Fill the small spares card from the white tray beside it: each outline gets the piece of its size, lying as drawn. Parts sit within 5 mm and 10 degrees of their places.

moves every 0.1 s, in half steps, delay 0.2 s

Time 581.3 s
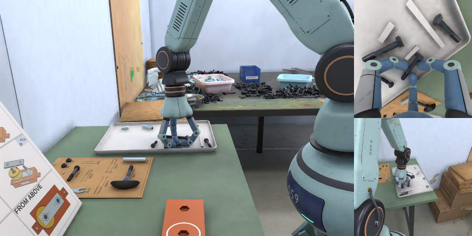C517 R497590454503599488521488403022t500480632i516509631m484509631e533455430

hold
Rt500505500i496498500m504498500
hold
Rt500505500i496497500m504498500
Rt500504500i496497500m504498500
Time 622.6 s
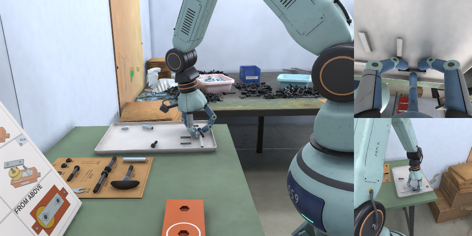C517 R514590480520598504535489593022t500481633i517509633m484510633e534457439

hold
Rt500505500i496498500m504497500
Rt500504500i495497500m502499500
Rt500504500m499500500
Rt500505500i495497500m499501500
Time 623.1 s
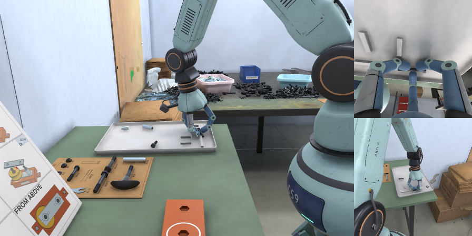C517 R514590480520598504535489593013t500486633i513507633m488507633e534457439

Rt500505500i495497500
Rt500505500i495497500
hold
Rt500501498i497499497m504498498
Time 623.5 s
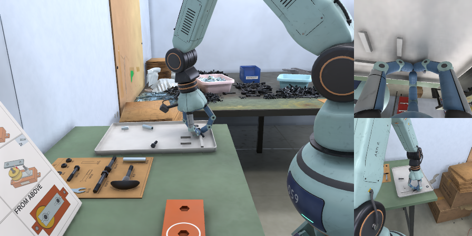C517 R514590480520598504535489593006t500492633i508504633m487508633e534457439

Rt500501497
Rt500503497i496498496m506497497
hold
Rt500503499i496498498m505497498
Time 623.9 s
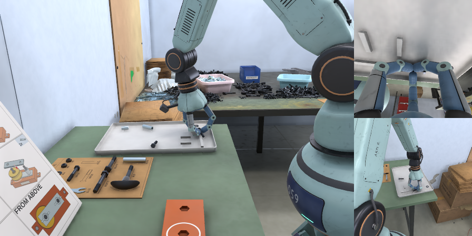C517 R514590480520598504535489593005t500492632i507504633m487508633e534457439

hold
hold
R500494500
R500486500
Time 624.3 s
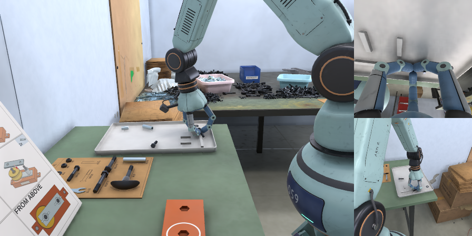C517 R514590480520598503535489593005t500492633i507504633m487508633e534457439

R500476500
R499470498500498500500
R493470492500490500500
R483470482499478498500
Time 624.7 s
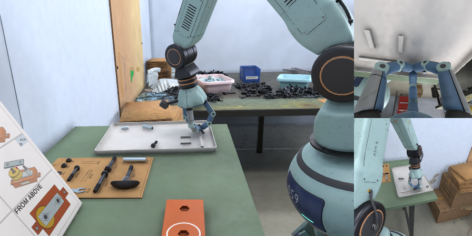C517 R514586480520598504535489593005t500492633i507504633m487508633e536456438

R463474466499458498500m506497496
R446480453500438500500
R437488440500426500500
R432494436498420501500t500504498i495497497m507496496
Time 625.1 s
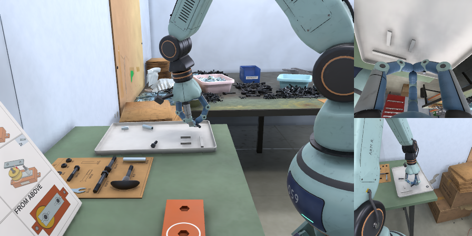C517 R508580475519598508512489599005t500492633i507504633m487508633e538452432

R432500436498416501500i495497496
R430500437498416501500m507496495
R430500437498418501500t500504497i494497495
R430500437498418501500
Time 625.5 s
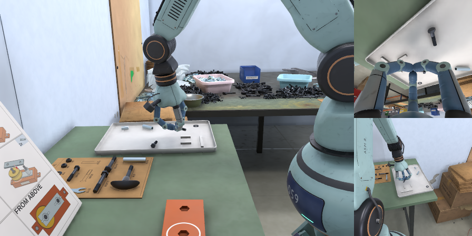C517 R493579461511598518452490587005t500492633i507504634m487508633e536451423

R433502438500418500500
R431502439499418503500
R431504439498418501500
R431506439498418501500
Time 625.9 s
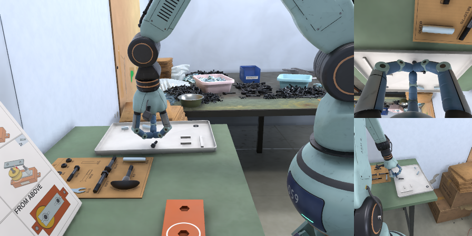C517 R477579447499598521410490542005t500492633i507504634m487508633e533452416

R431506439498418501500
R430506437498418501500
R430508437498416501500
R429510440499416503500
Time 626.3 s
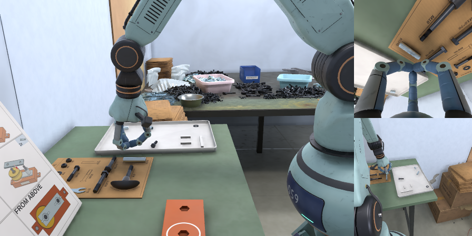C517 R461580433487598516402491481005t500492633i507504634m487508633e529455412

R431512443499422503500
R439512448498430501500
R457512463498450501500
R476516479498470501500
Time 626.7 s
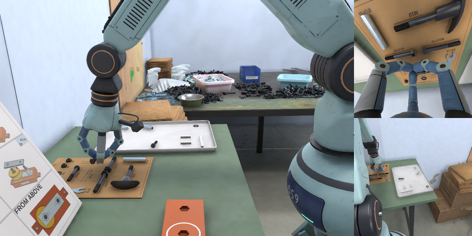C517 R446582419480598506430491429005t500492633i507504634m487508633e523460410

R490520492498486501500t500503498i496497497
R499524498i496498497m506497496
R500522500
R500518500
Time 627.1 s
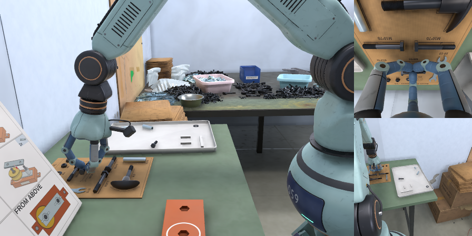C517 R441586415480598501446490416005t500492633i507504634m487508633e518465409

R500512500
R501508502
hold
hold
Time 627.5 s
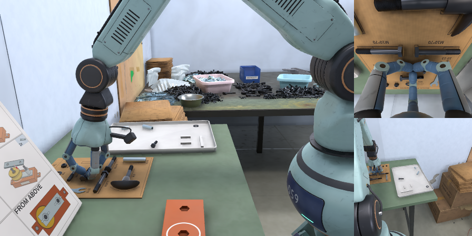C517 R441590415479598501446490416005t500492633i507504634m487508633e516467409

R500502500i495498496m507496496
hold
hold
Rt500504498i495497496
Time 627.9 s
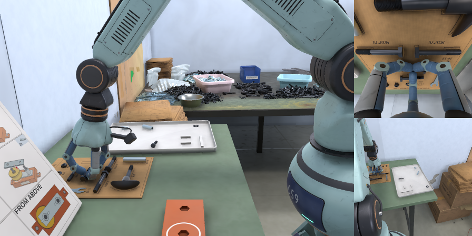C517 R441590415479598501446490416005t500492633i507504634m487508633e516467409

Rm508496495
hold
Rt500503498m507496496
Rt500501499i498499498m503498498
Rt500499500i501500500m499500500
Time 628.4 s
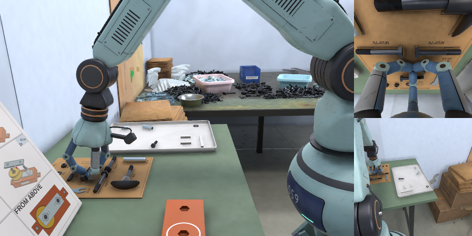C517 R441590415479598501446490416005t500492634i507503634m487508633e516467409

Rt500497500i503502500m497502500
Rt500495500i505503500m495503500
Rt500489499i509506499m491506500
Rm495503500
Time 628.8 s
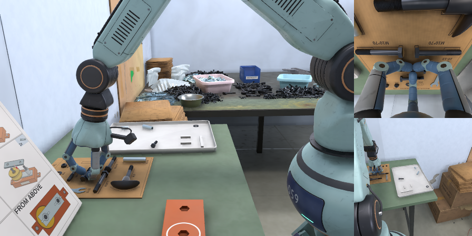C517 R441590415479598501446490416008t500490634i509504634m485508633e516467409

Rm501500500
Rt500498500i502501500m504498500
hold
Rt500501500
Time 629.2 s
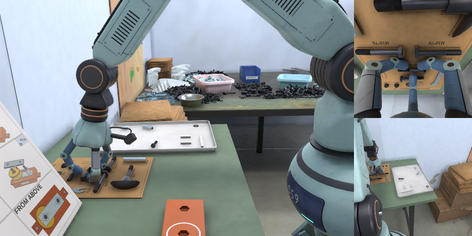C517 R441590415479598501446490416025t500480633i516510633m481511633e516467409

hold
hold
R500494500
R500486500
R500476500
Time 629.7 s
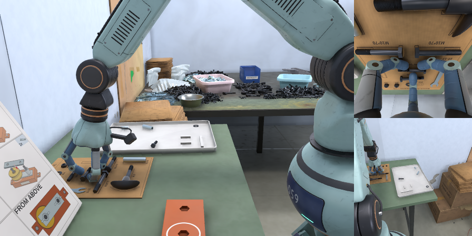C517 R441590415479598501446490416022t500481633i517509633m484510633e516467409

R501470502
R505468513
R510468529501500497500
R521474559500502496500
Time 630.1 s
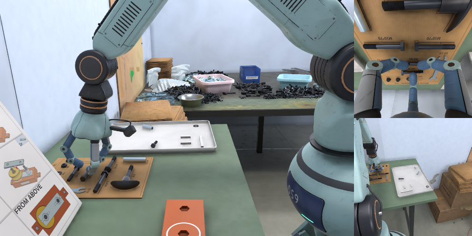C517 R441584415479598501446490416022t500481633i517509633m484510633e518465409

R530480589499504494500
R536488609499504491500
R538494615499502491500
R539500616499502491500
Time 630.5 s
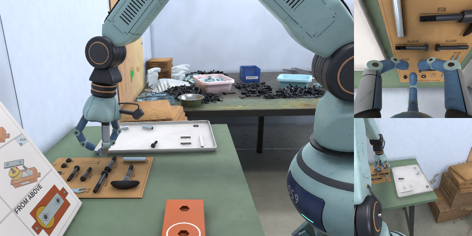C517 R447579431483599501444491417022t500481633i517509633m484510633e522461414

R541502615499504491500
R542506617501504490500
R540510618501504490500
R540512618499504491500
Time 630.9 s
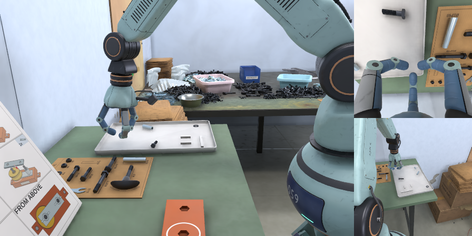C517 R456579456490599500442494419022t500481633i517509633m484510633e524461425

R538512615499504491500
R537510610502504492500
R533510599500502493500
R524508572501502495500
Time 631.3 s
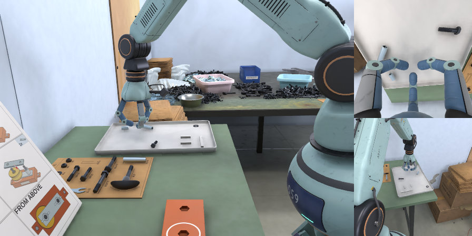C517 R465582482497600500439497421022t500481633i517509633m484510633e524467439

R515506540
R506504515
R500500504
hold
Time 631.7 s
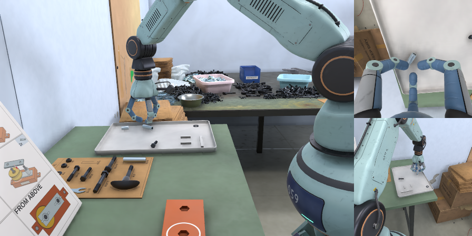C517 R470583496500600500438500421022t500481633i517509633m484510633e524471447

R500500500
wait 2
R499510498t500496500i503502500m496502500
R499522498499502498500
R497526499i503502500m497501500
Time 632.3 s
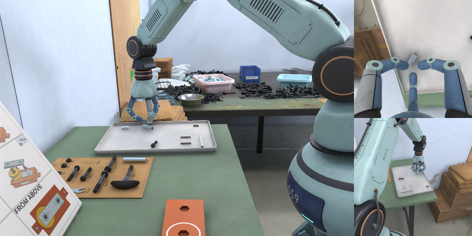C517 R470584496500600500438500421022t500481633i517509633m484510633e524471447

R498524501
R500518500
R500512500
hold
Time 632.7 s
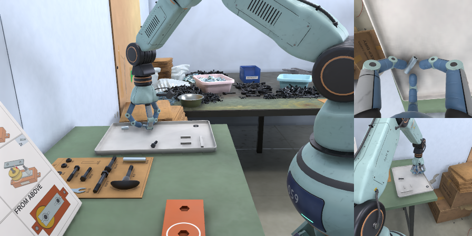C517 R470589496501600500438500422030t500477633i520511633m480511633e522474449

hold
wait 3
Rt500506500i496497500m504498500
hold
Ri496497500m505498500
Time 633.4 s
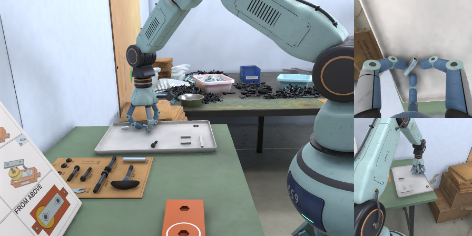C517 R470590496500600500438500422030t500478633i520511633m480511633e522475449

Rt500504500i495498500m505497500
Rt500499500i495498500
Rt500498500i500500499m504497500
Rm505497499
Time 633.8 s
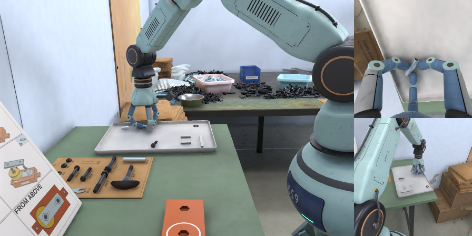C517 R470590496500600500438500422018t500483633i515509633m485509633e522475449

Ri502501500m505497500
Rt500501499i500499500m501499499
Rt500504498i496498498m502498498
Rt500505497i495497497m502498496
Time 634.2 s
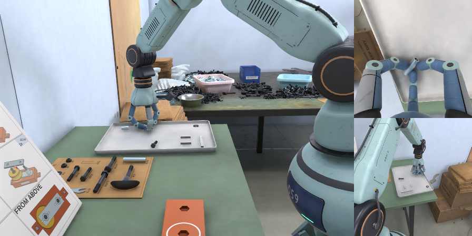C517 R470590496500600500438500422016t500481633i515509632m490506633e522475449

Rt500504498m502498497
Ri497498499m503497498
Ri499497500
Rm502496499
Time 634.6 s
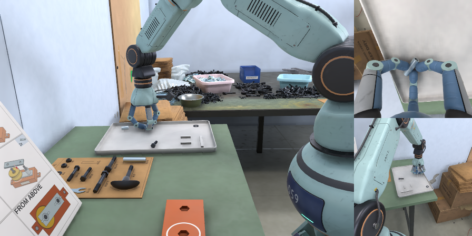C517 R470590496500600500438500422013t500483632i512508631m491507631e522475449

hold
Ri498498498m502497497
R500496500
R500490500
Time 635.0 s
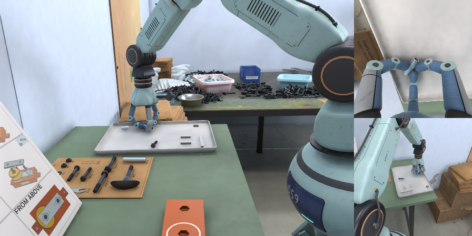C517 R470590496500600500438500422012t500483632i511507632m491506632e522475449

R500482500
R500474500
R497470495
R492470482500496500500
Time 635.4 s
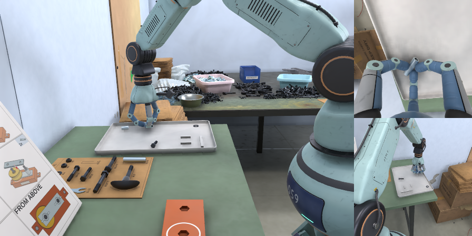C517 R470587496501600500438500422012t500483632i511507631m491507631e522474448

R479474457500488500500
R463480429500478500500
R450488408500472500500
R445492395500470500500
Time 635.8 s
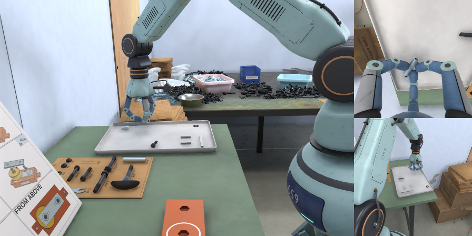C517 R466581489500600500443500418012t500483632i511507631m491507631e523470445

R445498391498468501500
R442502390498466501500
R443504392500468500500
R442508390500468500500
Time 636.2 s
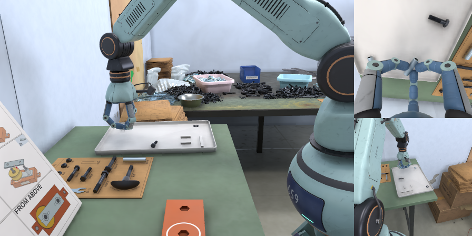C517 R454580466500600500463500407012t500483632i511507631m491507631e520469434

R445510395498468501500
R449512402498470501500
R459514422498478501500
R475518450498486501500
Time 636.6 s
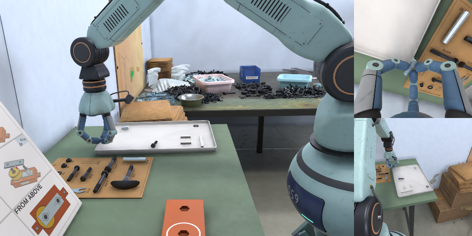C517 R442582443500600500487500401012t500483632i511507631m491507631e514472423

R487522475500492500500
R495524491
R497522499498500501500
R500518500
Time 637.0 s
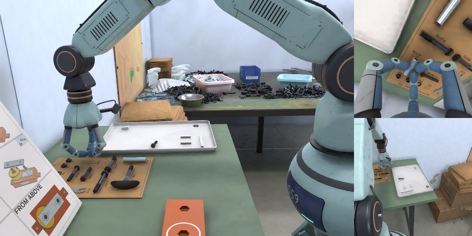C517 R437586433501600501497501400012t500483632i511507631m491507631e510477418

R500516500
R500510500
R500504500
hold
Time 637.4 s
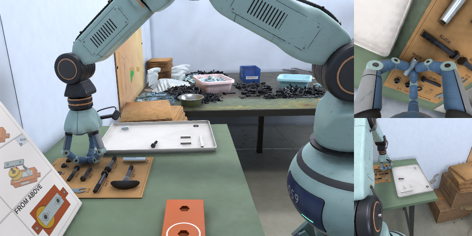C517 R436590433500600500497500400012t500483632i511507631m491507631e508479419

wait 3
Rt500504498i500497499m501496498
hold
hold
Rt500502499i500499499m501498499
Rt500500499i500501500m500501500
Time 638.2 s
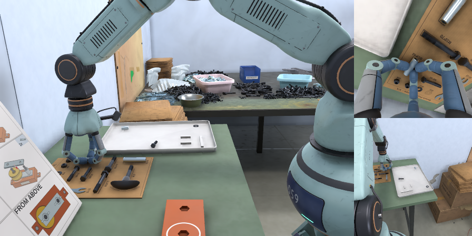C517 R436590433500600500497500400011t500483632i511507631m491507631e508479419

Rt500498500i502501500m498501500
Rt500495500i504502500m496502500
Rt500493500i507503500m490505500
Rt500496501i507503501m491504501
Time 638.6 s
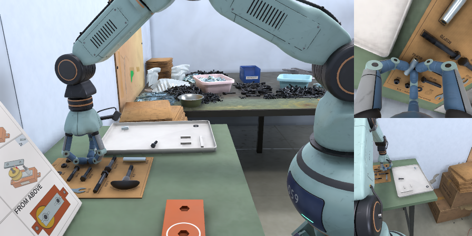C517 R436590433500600500497500400014t500481632i511508631m491508631e508479419

hold
Rm496501501
Ri502500501
hold
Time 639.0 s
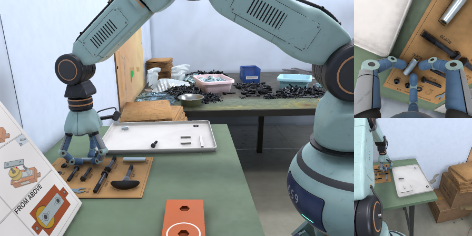C517 R436590433500600500497500400029t500476633i519511632m481512632e508479419

Ri501500501m499500500
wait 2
R500494500
R500486500
R500478500
R503472501
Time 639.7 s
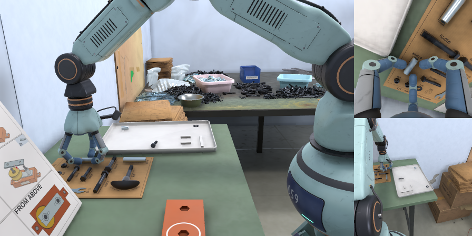C517 R436589433500600500497500400030t500476633i520511633m480512632e508479419

R510468508500502500500
R521468520500508500500
R546474542497516499500
R568480560496524500500
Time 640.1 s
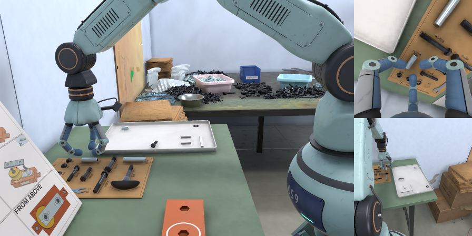C517 R438583434500600500496500400031t500476633i520511633m480512632e511475419

R581488570494528501500
R588494578493530500500
R589498580493530500500
R588500578494530501500
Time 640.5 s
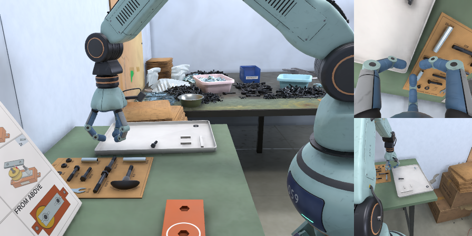C517 R453579447498600496477496403031t500477633i520511633m480512632e519466424

R590504577496532500500
R591506579496532500500
R588506578495530503500
R588508578495530503500
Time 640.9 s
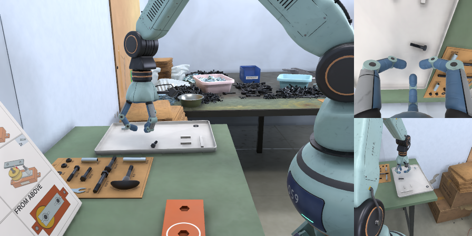C517 R473580465496600492455491411031t500476633i520511633m480512632e528459431

R589508580497532502500
R588510578497532502500
R585510573497528502500
R575508565497526502500
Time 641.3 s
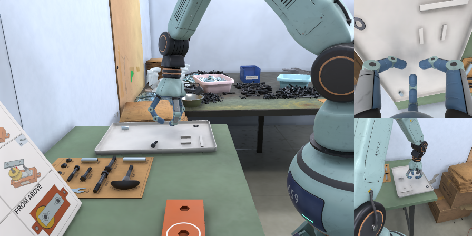C517 R493581482491599489436486425031t500476633i520511633m480512632e536457440

R554506547498518501500
R532504527500510500500
R513502511500506500500
R502500503
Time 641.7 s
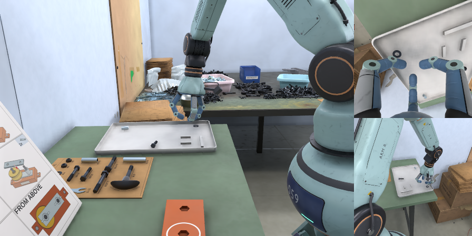C517 R506583494487598488425483436031t500476633i520511633m480512632e542457448

hold
hold
R500500500
hold
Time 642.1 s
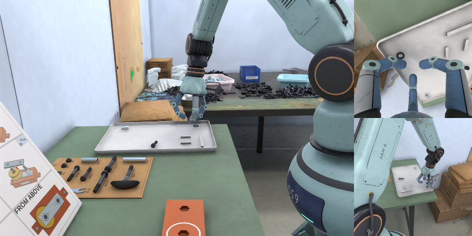C517 R508583495487598489423483438031t500476633i520511633m480512632e543457449

hold
R500510500t500498500i502501500m498501500
R502522499
R502526499t500499500
R500524500500498500500
R500518500
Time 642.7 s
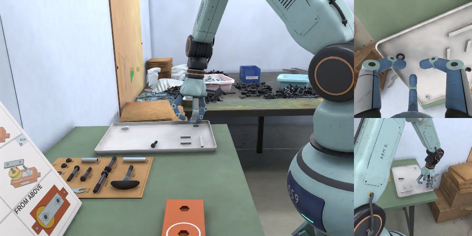C517 R508585495487598489423483438033t500475633i521512633m479512632e542458450

R500512500
hold
R499502498
R497502490
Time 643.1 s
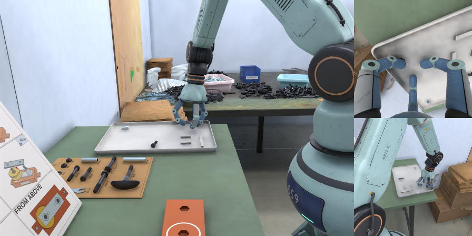C517 R508589495487598489424483438034t500476632i522512633m478513632e541460452

R495502484t500499501
R494502478
R494502474t500498501
R493502476
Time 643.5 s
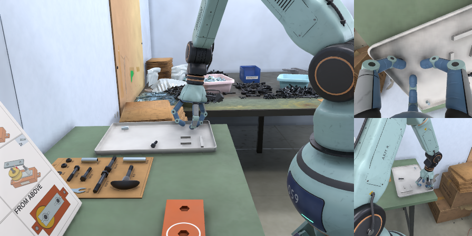C517 R507589494487599489424483438034t500476632i522512633m478513632e541459451

R494502482
R498502489
R500500496t500499502
R499494498
